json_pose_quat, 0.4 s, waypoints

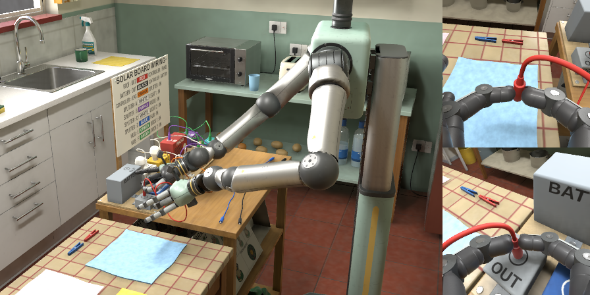R 701 169 78, 78 47 -41, 49 -87 -5, 4, tips 0 -12 128, 23 101 131, 0 9 130, -23 97 134. L 573 364 139, 86 -11 -51, -13 -99 0, 5, tips 0 15 129, 23 -77 145, 0 -9 131, -23 -78 145. Base. Camera 21 1805 947, 21 -90 -37, -97 -23 1
{"right": {"position": [0.701, 0.169, 0.078], "rotation": [0.160, -0.815, -0.200, -0.520], "gripper": 0.004, "thumb": [0.000, -0.012, 0.128], "index": [0.023, 0.101, 0.131], "middle": [0.000, 0.009, 0.130], "ring": [-0.023, 0.097, 0.134]}, "left": {"position": [0.573, 0.364, 0.139], "rotation": [0.032, 0.866, -0.057, 0.496], "gripper": 0.005, "thumb": [0.000, 0.015, 0.129], "index": [0.023, -0.077, 0.145], "middle": [0.000, -0.009, 0.131], "ring": [-0.023, -0.078, 0.145]}, "base": [0.000, 0.000, 0.000]}

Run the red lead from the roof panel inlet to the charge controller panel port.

{"right": {"position": [0.701, 0.169, 0.070], "rotation": [0.163, -0.815, -0.206, -0.517], "gripper": 0.000, "thumb": [0.000, -0.003, 0.123], "index": [0.023, 0.094, 0.136], "middle": [0.000, -0.005, 0.122], "ring": [-0.023, 0.089, 0.140]}, "left": {"gripper": 0.000, "thumb": [0.000, 0.008, 0.125], "middle": [0.000, 0.002, 0.125]}}
